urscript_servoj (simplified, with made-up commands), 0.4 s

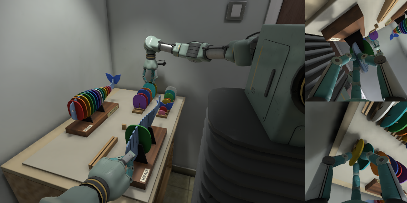R joints 72 51 -55 47 108 -120 -57, 559 -551 118, 0 0 -100, 1 100 0, 24, tips 0 -20 147, 17 10 147, -17 10 146. L joints 49 60 -70 107 -58 52 -6, 414 123 115, -1 -93 -36, 100 -1 -1, 0, tips 0 12 145, 5 -2 145, -5 -2 145. Torso joints 328. Base. Camera 252 441 472, 25 -86 -43, -96 -29 1
right: servoj([1.2637, 0.8819, -0.9582, 0.8185, 1.8921, -2.0996, -0.9970])
right: rq_move(212)
right: set_thumb([0.000, -0.020, 0.147])
right: set_index([0.017, 0.010, 0.147])
right: set_middle([-0.017, 0.010, 0.146])
left: servoj([0.8488, 1.0425, -1.2195, 1.8648, -1.0141, 0.9119, -0.1051])
left: rq_move(255)
left: set_thumb([0.000, 0.012, 0.145])
left: set_index([0.005, -0.002, 0.145])
left: set_middle([-0.005, -0.002, 0.145])
set_torso([0.328])
set_base([0.000, 0.000, 0.0000])

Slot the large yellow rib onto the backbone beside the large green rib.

right: servoj([1.2570, 0.8830, -0.9579, 0.8259, 1.8864, -2.0903, -0.9973])
right: rq_move(211)
right: set_thumb([0.000, -0.021, 0.147])
right: set_middle([-0.018, 0.010, 0.146])
left: rq_move(210)
left: set_thumb([0.000, -0.011, 0.131])
left: set_index([-0.022, 0.013, 0.120])
left: set_middle([0.022, 0.013, 0.120])
set_base([0.000, 0.000, 0.0001])
